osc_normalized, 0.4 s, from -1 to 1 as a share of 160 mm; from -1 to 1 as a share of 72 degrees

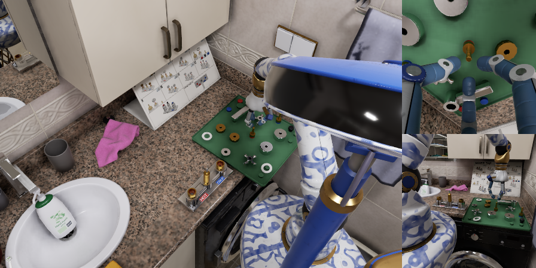R 524 -3 95, 0 0 -100, 48 87 0, 24, tips 0 -20 147, 17 10 147, -17 10 147. Base. Camera -260 428 1071, 61 -17 -77, -26 -97 1

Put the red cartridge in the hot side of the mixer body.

[0.001, -0.001, -0.163, 0.000, 0.000, 0.000, 0.66, 0.000, 0.000, 0.000, 0.000, 0.000, 0.000, 0.000, 0.000, 0.000, 0.000, 0.000, 0.000]
